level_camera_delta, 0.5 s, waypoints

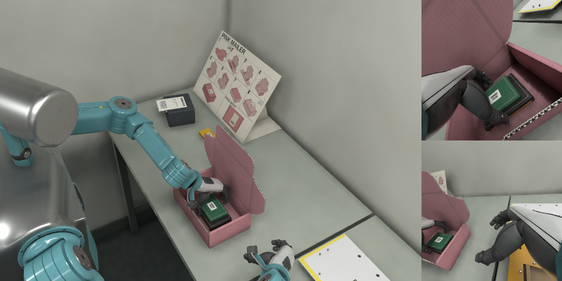R 140 905 586, -43 64 64, 87 11 47, 74, tips 15 2 124, 21 91 125, 4 91 125. L 9 1000 813, 0 100 0, -85 0 -52, 80, tips 15 1 124, 21 -94 125, 4 -94 125. Base. Camera 1037, 0 66 75, 100 0 0

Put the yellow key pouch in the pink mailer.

R500500500500500500499t500501500i500500500m500500500 L499470500500500500501t500501500i500500500m500501500
